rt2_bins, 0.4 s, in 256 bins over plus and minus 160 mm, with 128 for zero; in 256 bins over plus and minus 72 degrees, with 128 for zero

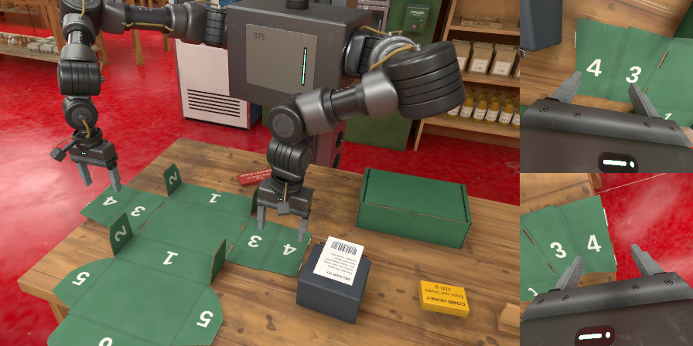R 556 -277 54, -1 4 -100, 22 -97 -4, 85. L 443 206 51, 1 -5 -100, 23 -97 5, 85. Base. Camera 1038 535 665, -69 -45 -56, -55 83 1

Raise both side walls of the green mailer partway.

0 128 128 128 128 128 128 59 127 133 124 128 128 128 58 128 128 128
